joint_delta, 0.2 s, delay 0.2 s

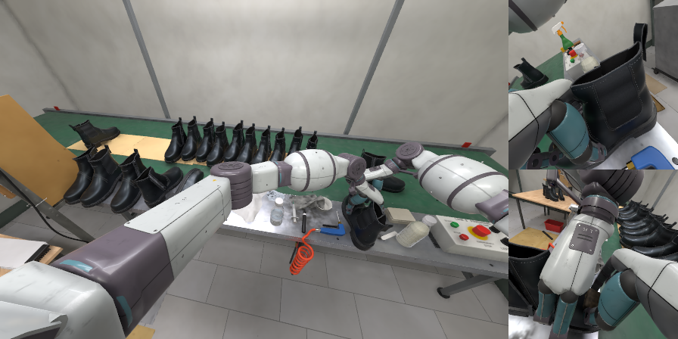R joints 69 53 -66 67 114 -81 -66, 673 -391 89, -27 5 -96, 23 97 -1, 22, tips 21 27 153, 23 83 154, 9 56 79. L joints 77 -7 -85 60 89 -54 -33, 607 -384 65, -7 1 -100, 6 100 0, 64, tips 22 -17 153, 30 -99 155, 5 -102 155. Torso joints 557. Base. Head 8 42. Camera 126 11 694, 74 10 -67, 14 -99 0

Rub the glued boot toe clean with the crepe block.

R491505510500507500493485t502521495i503481495 L501500500501499500502485t502465493i499523497m500514498 B500500500 E500500
